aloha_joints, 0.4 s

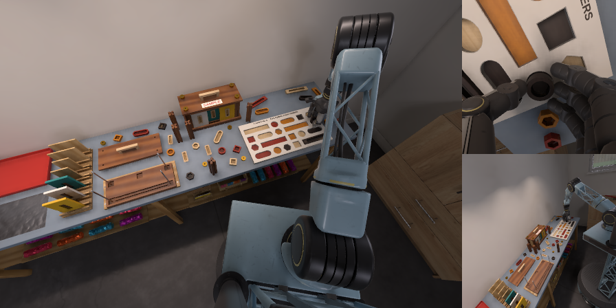R joints 2 61 -16 84 24 38 -26, 802 -170 824, 1 0 -100, 100 -6 1, 37, tips 0 -29 175, 30 24 177, 0 31 178, -30 25 177. Torso joints 589. Base. Camera 5 213 1722, 48 7 -87, 14 -99 0
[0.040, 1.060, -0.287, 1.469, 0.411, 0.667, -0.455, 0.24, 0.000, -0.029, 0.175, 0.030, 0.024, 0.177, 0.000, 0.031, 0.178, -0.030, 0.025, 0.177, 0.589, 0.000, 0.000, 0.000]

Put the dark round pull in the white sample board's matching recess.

[0.041, 1.063, -0.285, 1.468, 0.411, 0.664, -0.455, 0.15, 0.000, -0.026, 0.175, 0.030, 0.025, 0.177, 0.000, 0.025, 0.177, -0.030, 0.026, 0.178, 0.589, 0.000, 0.000, 0.000]
